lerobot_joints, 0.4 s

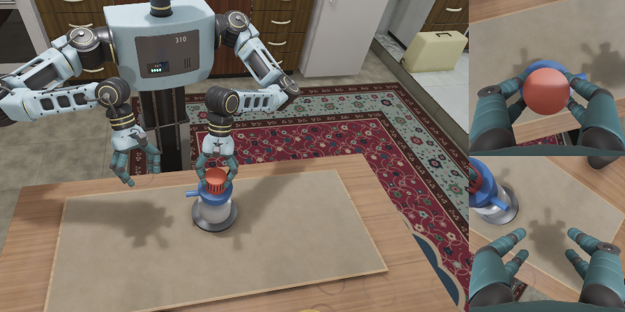R joints 71 61 -65 134 65 -88 136, 450 -179 206, 47 7 -88, 35 -93 11, 58, tips 19 -37 131, 19 37 131, -19 37 131, -19 -38 131. L joints 63 21 -59 104 -129 95 -50, 512 11 179, 38 -19 -91, -45 -89 0, 42, tips 18 29 130, 19 -30 131, -19 -31 130, -19 30 130. Torso joints 889. Base. Camera 1034 -204 883, -61 31 -73, 38 92 7
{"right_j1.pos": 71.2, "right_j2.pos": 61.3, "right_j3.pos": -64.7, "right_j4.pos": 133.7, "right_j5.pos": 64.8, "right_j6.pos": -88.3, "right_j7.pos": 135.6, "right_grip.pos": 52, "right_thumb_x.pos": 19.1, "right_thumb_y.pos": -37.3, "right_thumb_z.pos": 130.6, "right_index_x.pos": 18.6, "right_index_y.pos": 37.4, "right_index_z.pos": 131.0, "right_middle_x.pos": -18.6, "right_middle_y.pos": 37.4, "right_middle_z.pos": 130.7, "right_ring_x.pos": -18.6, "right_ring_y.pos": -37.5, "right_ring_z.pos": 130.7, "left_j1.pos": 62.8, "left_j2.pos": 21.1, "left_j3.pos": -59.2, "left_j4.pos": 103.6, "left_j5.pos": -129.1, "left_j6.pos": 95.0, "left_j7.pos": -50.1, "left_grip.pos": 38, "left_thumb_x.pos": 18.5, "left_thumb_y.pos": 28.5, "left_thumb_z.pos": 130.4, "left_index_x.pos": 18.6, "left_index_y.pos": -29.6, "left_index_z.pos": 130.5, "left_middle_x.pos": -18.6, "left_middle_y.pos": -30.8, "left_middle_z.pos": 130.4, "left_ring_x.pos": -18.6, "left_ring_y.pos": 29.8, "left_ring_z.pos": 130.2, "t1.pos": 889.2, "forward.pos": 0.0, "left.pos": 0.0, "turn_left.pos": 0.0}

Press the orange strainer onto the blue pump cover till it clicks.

{"right_j1.pos": 71.3, "right_j2.pos": 60.8, "right_j3.pos": -64.8, "right_j4.pos": 132.8, "right_j5.pos": 64.9, "right_j6.pos": -88.3, "right_j7.pos": 135.1, "right_grip.pos": 53, "right_thumb_x.pos": 18.8, "right_thumb_y.pos": -37.3, "right_thumb_z.pos": 130.5, "right_index_x.pos": 18.6, "right_index_y.pos": 37.6, "right_index_z.pos": 131.2, "right_middle_x.pos": -18.6, "right_middle_y.pos": 37.4, "right_middle_z.pos": 130.7, "right_ring_x.pos": -18.6, "right_ring_y.pos": -37.8, "right_ring_z.pos": 130.8, "left_j1.pos": 61.8, "left_j2.pos": 21.2, "left_j3.pos": -60.1, "left_j4.pos": 102.2, "left_j5.pos": -129.9, "left_j6.pos": 93.2, "left_j7.pos": -50.9, "left_grip.pos": 24, "left_thumb_x.pos": 18.4, "left_thumb_y.pos": -3.5, "left_thumb_z.pos": 116.4, "left_index_x.pos": 21.6, "left_index_y.pos": 18.3, "left_index_z.pos": 104.5, "left_middle_x.pos": -18.6, "left_middle_y.pos": 18.2, "left_middle_z.pos": 104.5, "left_ring_x.pos": -18.6, "left_ring_y.pos": -17.2, "left_ring_z.pos": 105.3, "t1.pos": 888.0, "forward.pos": 0.0, "left.pos": 0.1, "turn_left.pos": 0.0}
